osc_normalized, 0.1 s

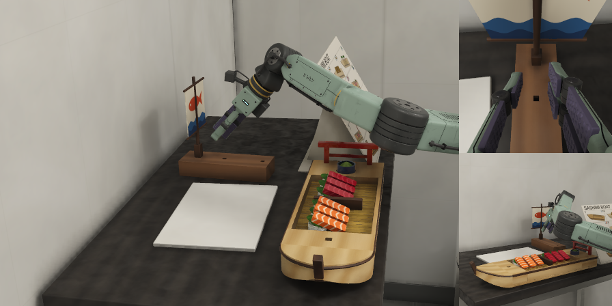R 911 -11 114, 67 -6 -74, -9 -100 0, 32. Base. Camera 481 1581 652, 23 -91 -34, -97 -23 -5

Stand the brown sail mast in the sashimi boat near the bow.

[0.036, -0.004, -0.027, 0.000, 0.000, 0.000, 0.47, 0.000, 0.000, 0.000]
